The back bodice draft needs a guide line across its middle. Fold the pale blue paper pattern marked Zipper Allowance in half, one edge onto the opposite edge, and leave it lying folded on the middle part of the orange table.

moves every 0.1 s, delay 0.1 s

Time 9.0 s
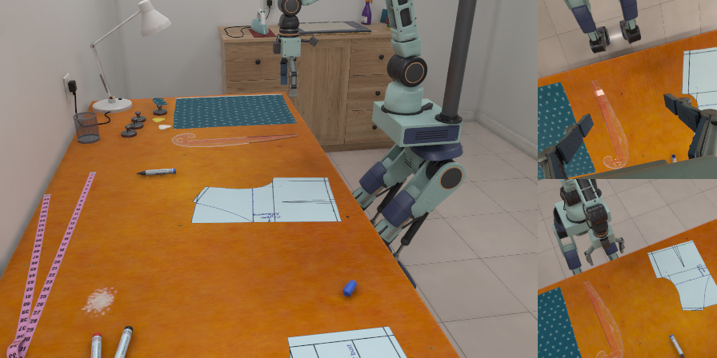C526 R517622666501600500517500402138e597522682

hold
R499501495500497500500
R498502486500493500495
R495504475500489500500
R493507466500486500495
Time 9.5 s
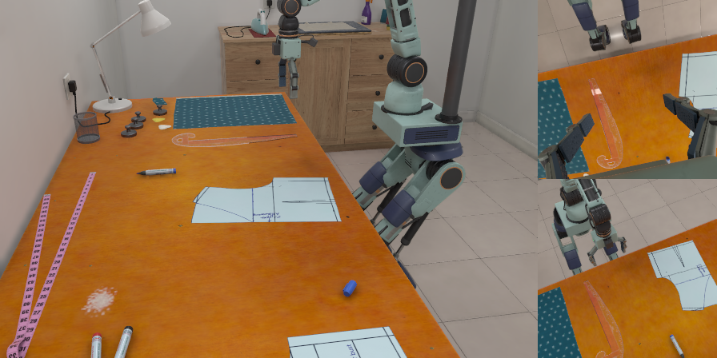C526 R516622662501600500524500403133e597522681

R492510457500484500500
R492512452500484500500
R491514449500483501497
R491515450499483501495
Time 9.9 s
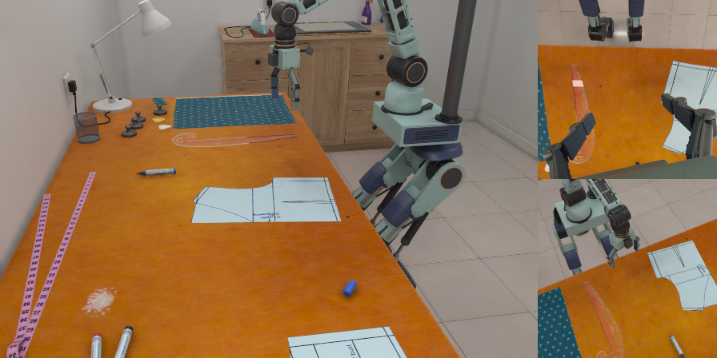C526 R513627643501600501546500411130e589525675

R491516451499484500500
R491516453499484500500
R492517454500484501500
R492517455500484501495
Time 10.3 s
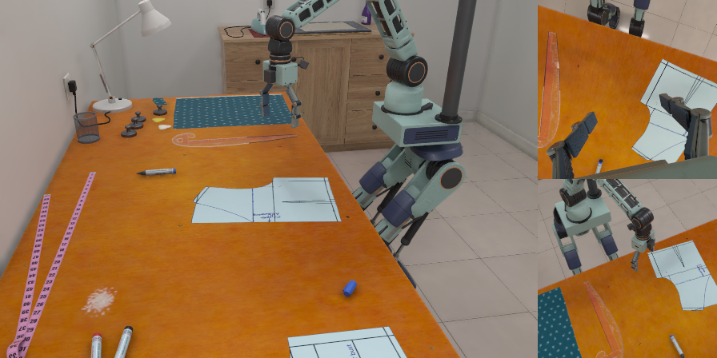C526 R509634622501600500567499426126e579531667

R492518455499484501500
R492519457499484501500
R493519459499484500500
R493519460499483500496
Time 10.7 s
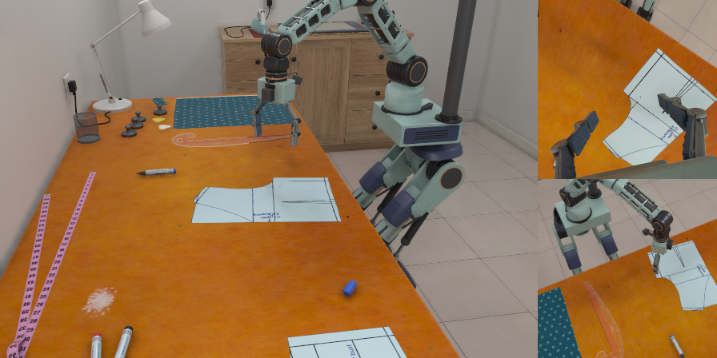C526 R506642602501600501583500445121e570541656

R493519462499484501500
R494520463499484501500
R493521465500484501500
R493521466500484501500
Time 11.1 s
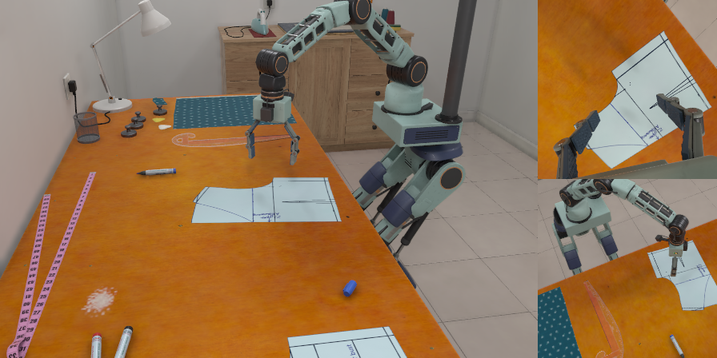C526 R503650586501600500594499467117e562553647

R495520469499484501500
R495521472499483500500
R495520476500485500500
R496519479500488501500
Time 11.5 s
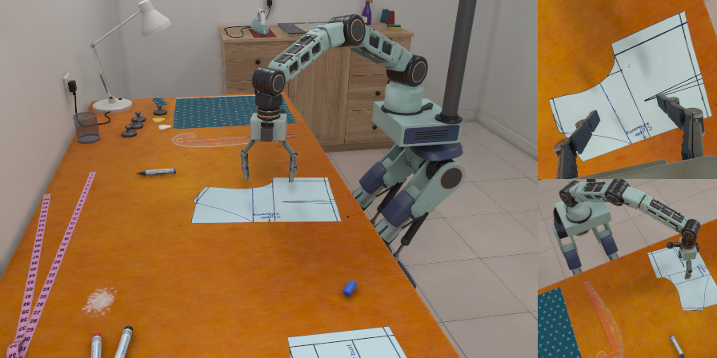C526 R501660573501600501600499492117e558568637

R497514486499493501500
R499510492
R499507496499499500500
hold
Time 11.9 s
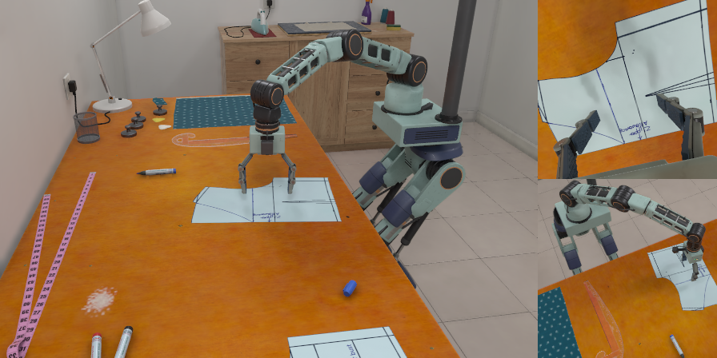C526 R500665568500600500600500501117e556577632

hold
hold
R501509500
R502518500
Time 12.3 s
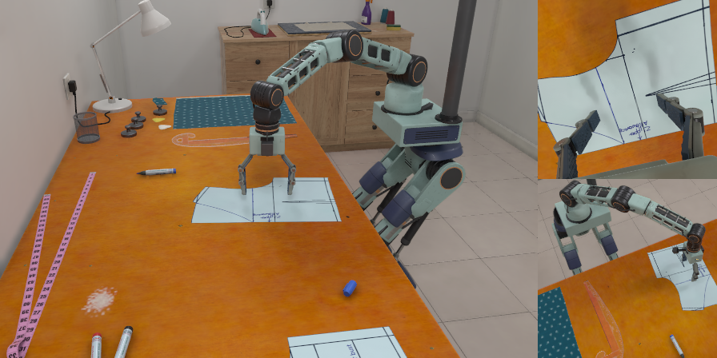C526 R500666567500600500600500501117e556578632

R501519500
R500513500
R500509500
R500507500
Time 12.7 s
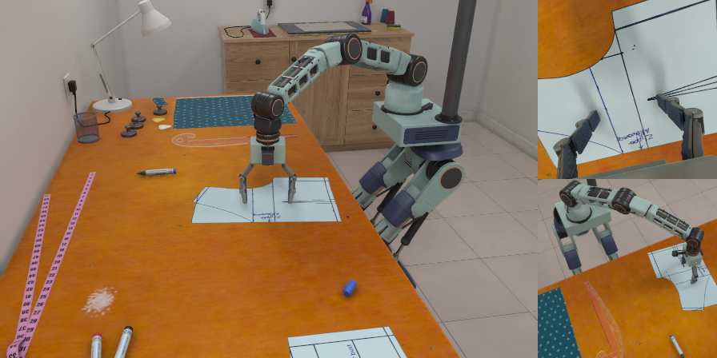C526 R500673567500600500600500501117e556580632

R500505500
hold
R500504500500500501497
hold
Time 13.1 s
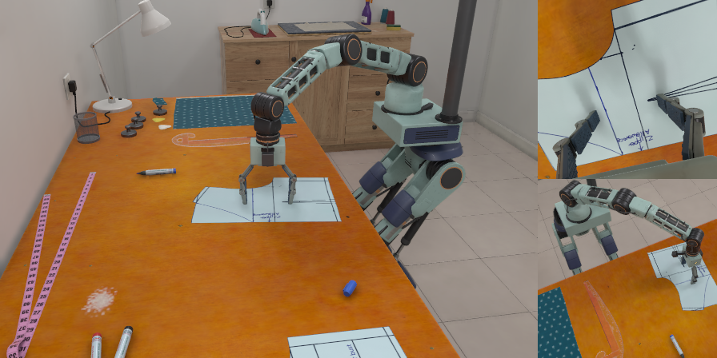C526 R500673567501600500600499501118e555581632

hold
R499505500
hold
hold
R499502500501500501490
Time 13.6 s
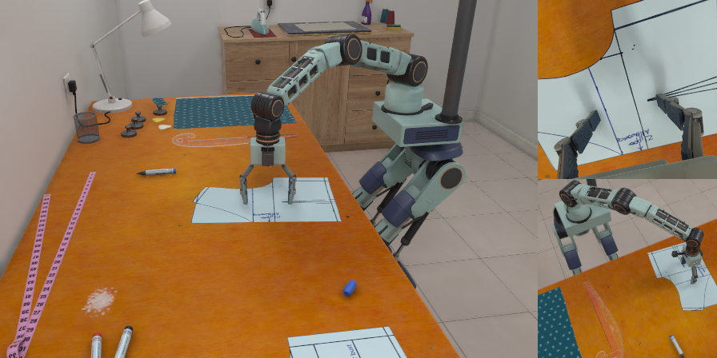C526 R500673567501600499600499501116e555581632

R499499500501500501490
R499499500500500501490
R499499500500500501490
R499498500500500501490
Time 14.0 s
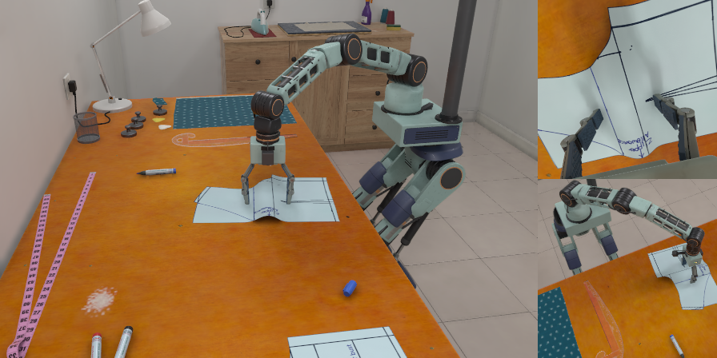C526 R500672567501600500600499501099e556580632

R499499500500500501490
R500499500500500501490
R500499500500500500490
R500500500500500500490
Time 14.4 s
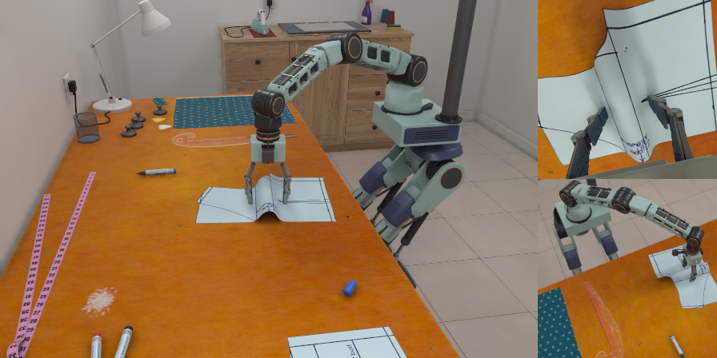C526 R500671567500600500600500501085e556580632

R499500501500500500490
R499499500500500501490
R500499500500500501490
R500496500500500500490
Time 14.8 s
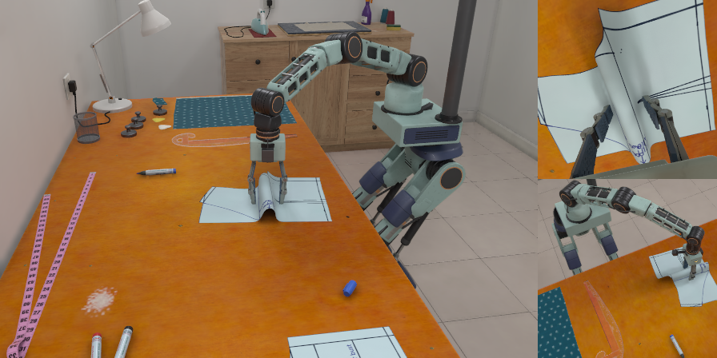C526 R500670567500600500600500501065e556579632

R500492500500500500490
R500487500500500500490
R500482500500500500490
R500478500500500500490
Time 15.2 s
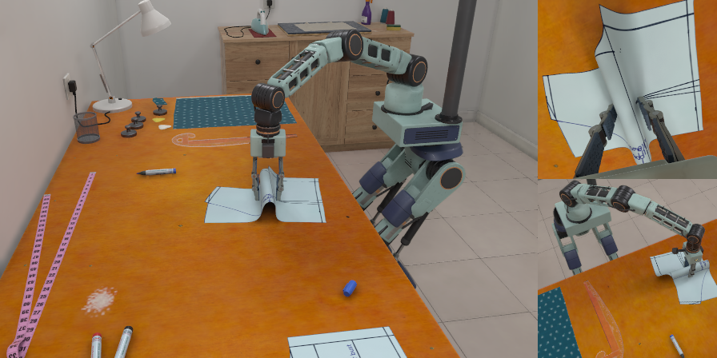C526 R500666567500600500600500501044e556578632

R500476500500500500490
R499472499500500503490
R498469499500500507490
R498467500500500512490
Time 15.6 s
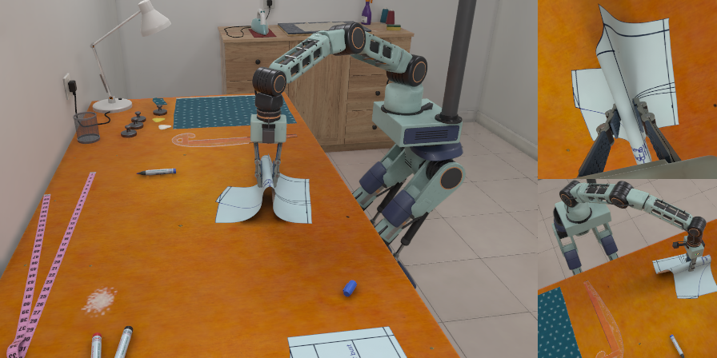C526 R500653567495600499600505501022e560570634

R495467501501500516490
R493469500500500519491
R490472499500500519494
R488474500500500519500
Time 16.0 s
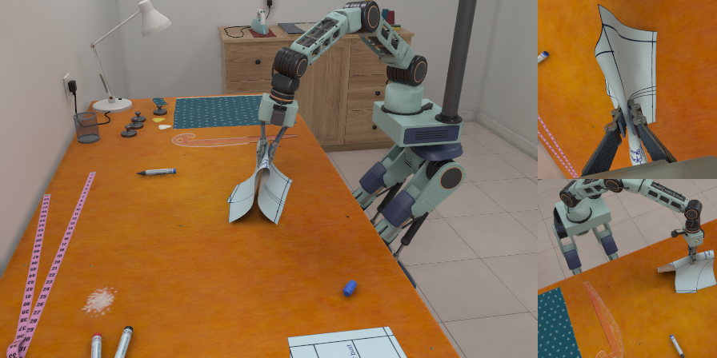C526 R497642567472596499596528501005e568557635

R486478500500500519495
R486481500500500519500
R485485499500500519500
R485490499500500520500
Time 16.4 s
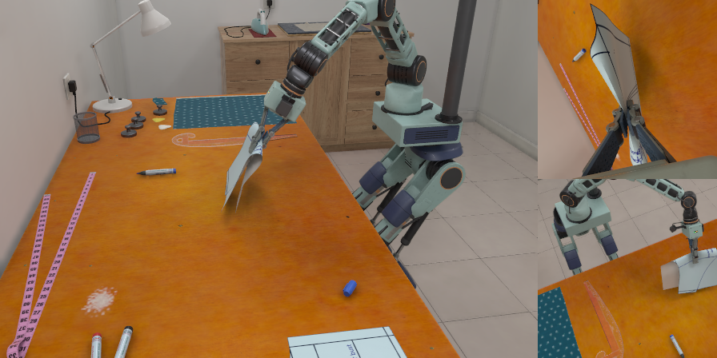C526 R490632567444583499583556501001e581547634

R486494500500501520500
R487496500500500519500
R489499499500500518500
R494500499500500512500
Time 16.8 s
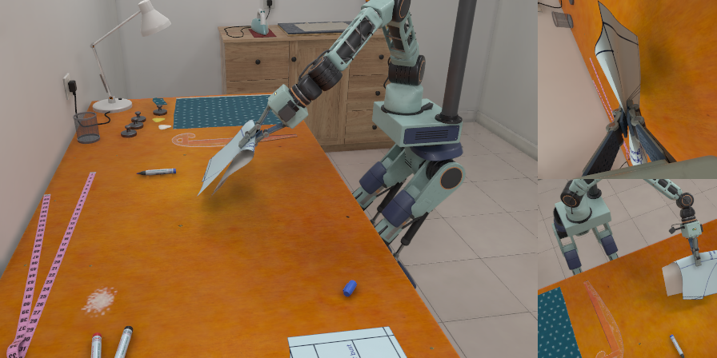C526 R484630567423563499563577500001e590548628

hold
hold
hold
R500501500500500501500
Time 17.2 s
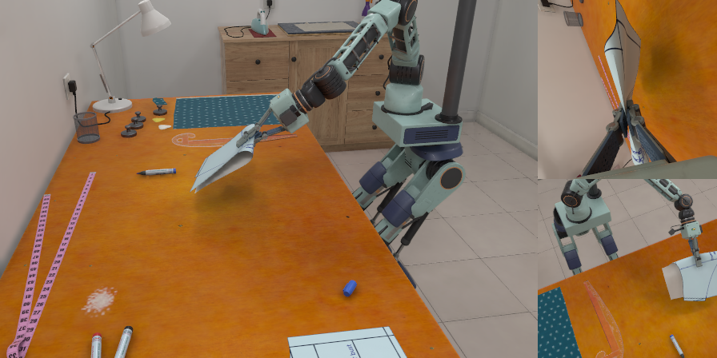C526 R484630567420560499560580500001e592548627

R499505500500500508500
R500510500500500515500
R506516499500500517500
R511520499500500516500
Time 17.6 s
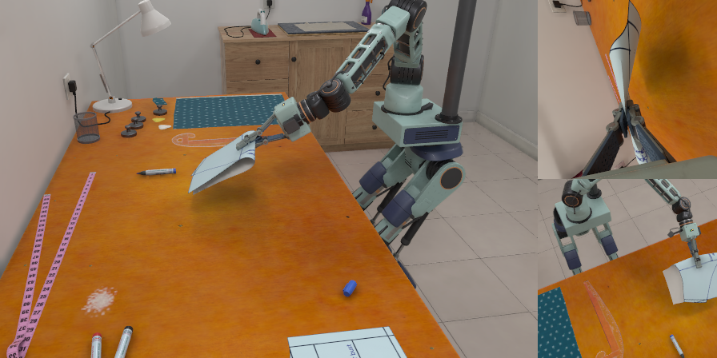C526 R484633567412548499548588500001e597552621

R518527499500500512500
R522533499500500507500
R524537501500501503500
R526541501500501501500
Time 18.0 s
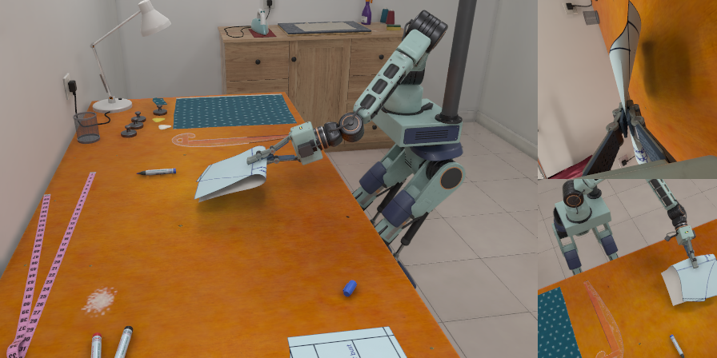C526 R492645567406535499535594501001e610563610

R526541500500500499500
R523539500500500498500
R519533500500500498500
R516527500500500498500
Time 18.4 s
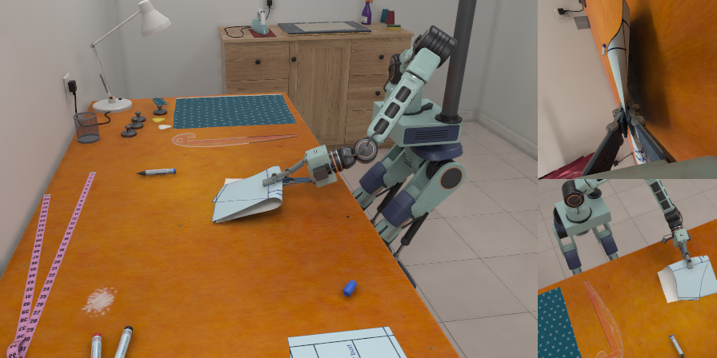C526 R502662567407536499536593500001e616573605

R513520500500500498500
R508513500
R504506500
hold
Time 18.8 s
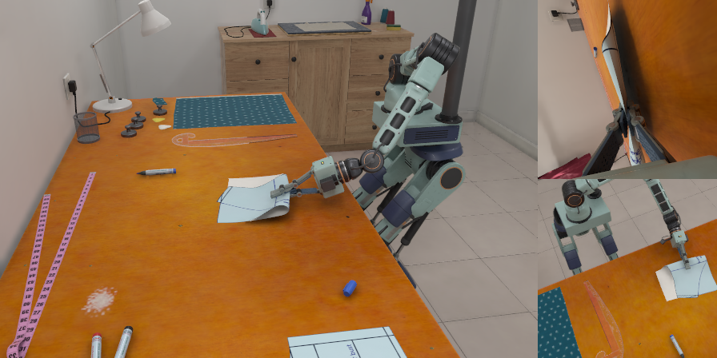C526 R507670567407537499537593500001e618578603

hold
hold
R499495500500500499520
R499490500500500498540
R499488501500501496540
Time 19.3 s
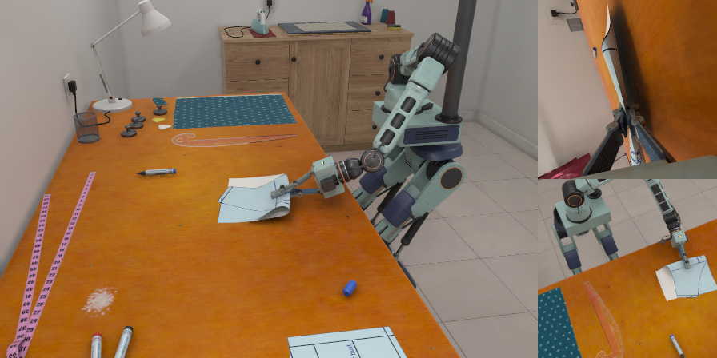C526 R507669567407538499538593501003e618577603

R501490500500500493539
R510492500500500490500
R520494501500500487500
R527496500500500484500
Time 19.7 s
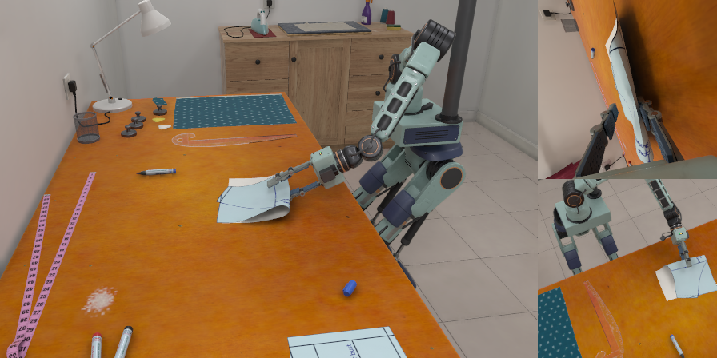C526 R509665568412547499547588500050e614567607

R529496500500501482508
R527493500498502481500
R522488500496505479517
R514485501492510478500
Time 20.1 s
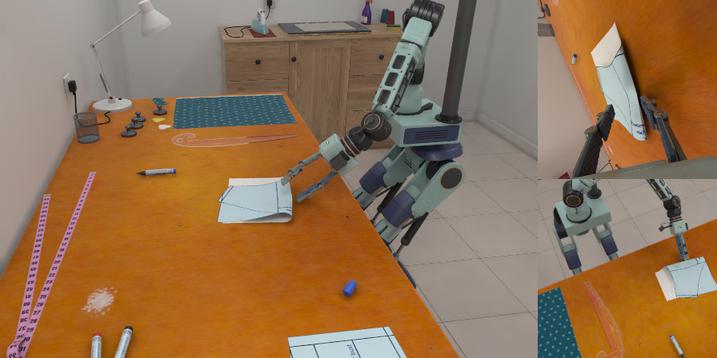C526 R521663568426567499567574499058e608552618

R506484500489515477525
R498486500487520477500
R492490500486525478526
R489496501487530479500
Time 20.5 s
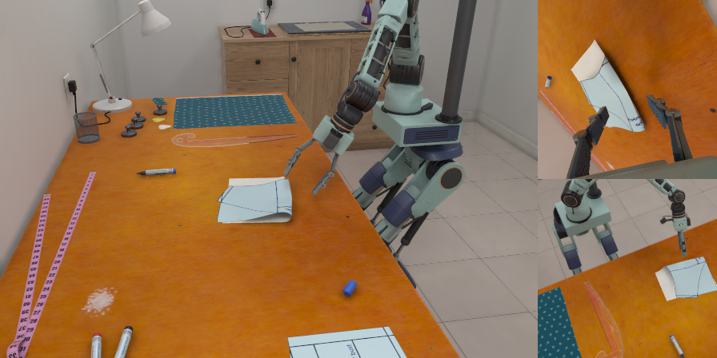C526 R524656568452588500585546473088e593544630

R487501501489532481525
R485505500491533483500
R485508500492534485526
R487511500494534487500
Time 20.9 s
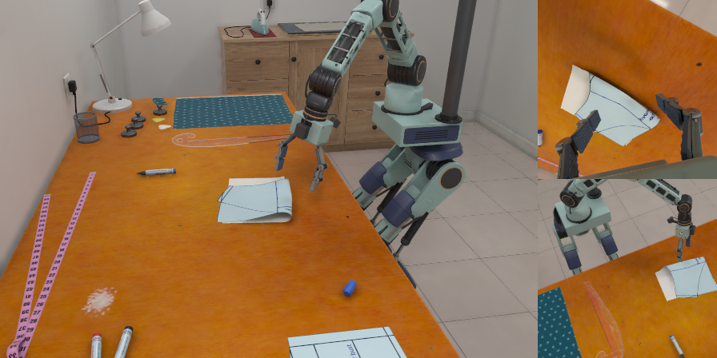C526 R519655568479598500570515430120e579550633

R489512501496534489500
R492511500498532491500
R494508500499530493500
R495507500499524496500
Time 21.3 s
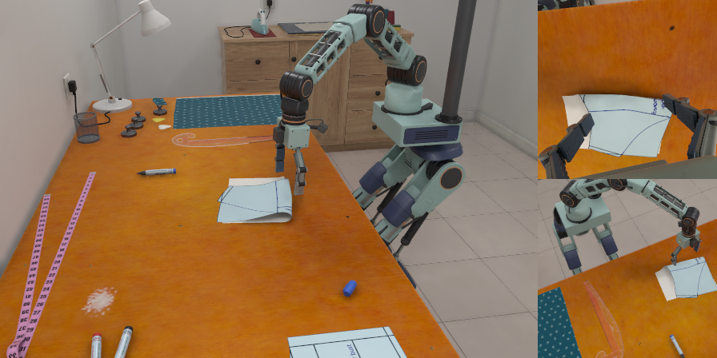C526 R515660567497600500528501404136e570560630

R497506500499517499500
R498505500500509500500
R500505500500503500500
R500504500
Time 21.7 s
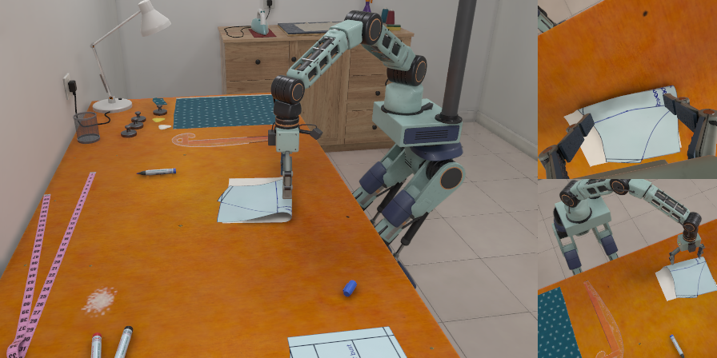C526 R513663567501600500500500400136e568564629

hold
hold
R499510507500499501500
R498519512
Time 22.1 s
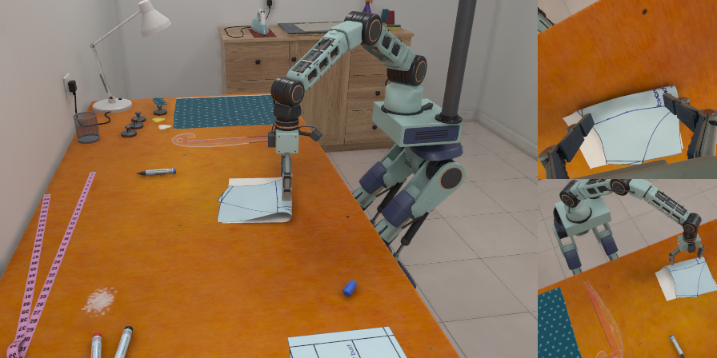C526 R513663567500600500500500400136e568564629

R498523509500499500500
R500522503
R501518500
R500512499
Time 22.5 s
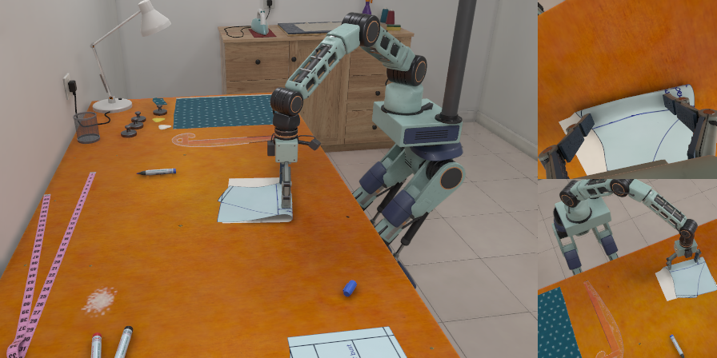C526 R513673571500600500502500400136e567566629

hold
R500502500
hold
hold
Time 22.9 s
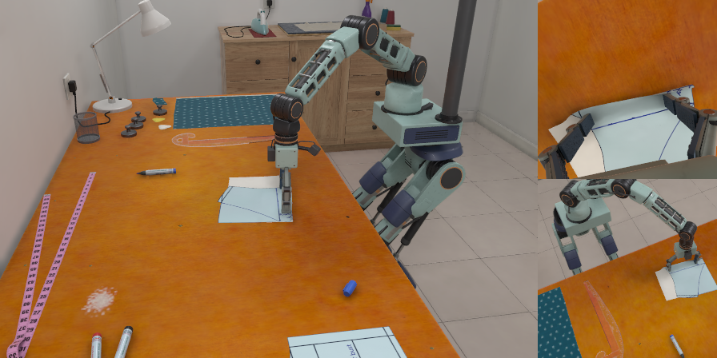C526 R513675571500600500502500400136e567567628

R500494500
R500486500
R502474500
R505465500
R508459500
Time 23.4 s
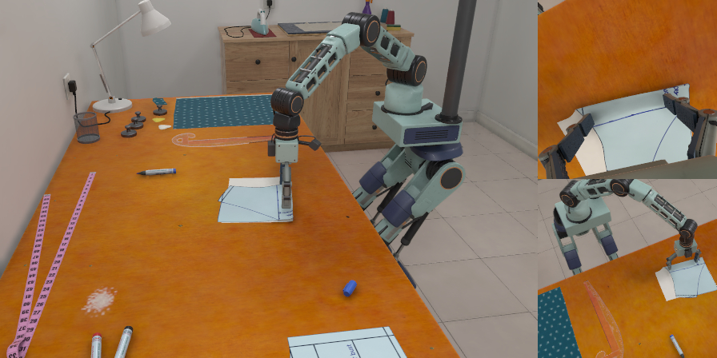C526 R513670571500600500502500400136e568564630

R510460500
R511466500
R511474500
R507486500
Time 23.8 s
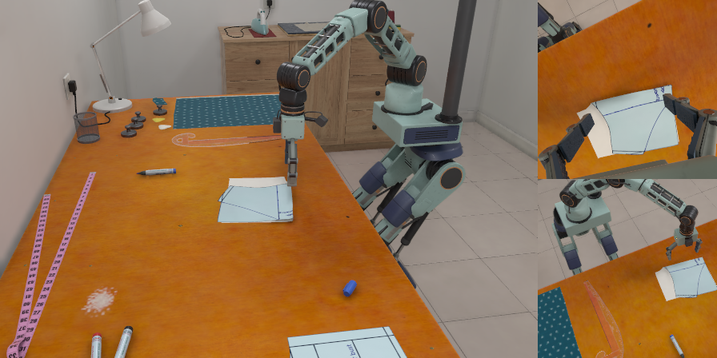C526 R517653571500600500502500400136e573555633

R502496500
hold
R500500500
hold
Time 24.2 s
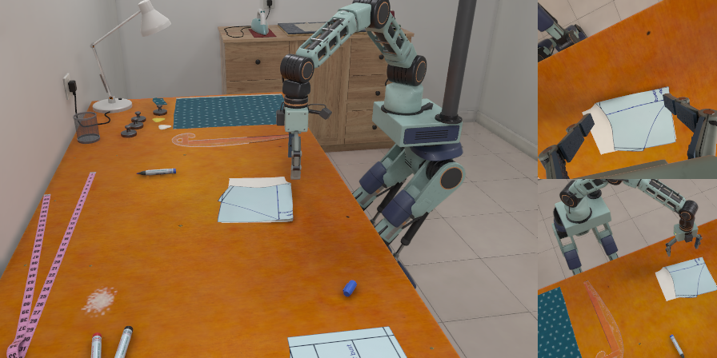C526 R519649571500600500502500400136e574553634

hold
hold
hold
hold
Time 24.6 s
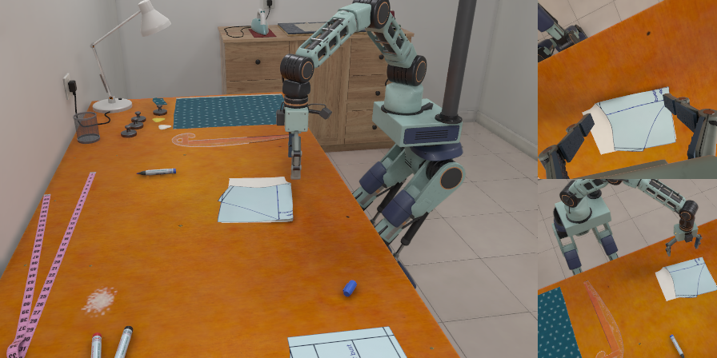C526 R519649571500600500502500400136e574553634

hold
hold
hold
hold
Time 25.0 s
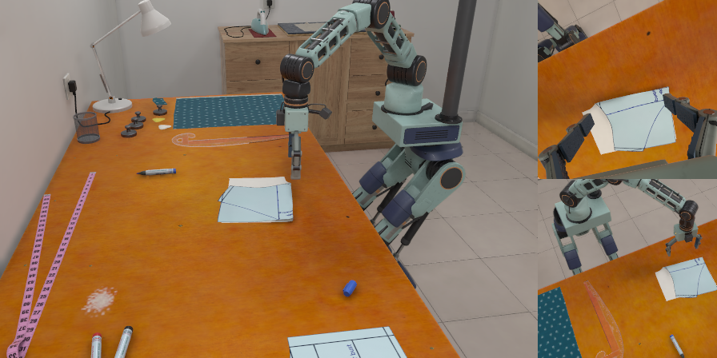C526 R519649571500600500502500400136e574553634

done
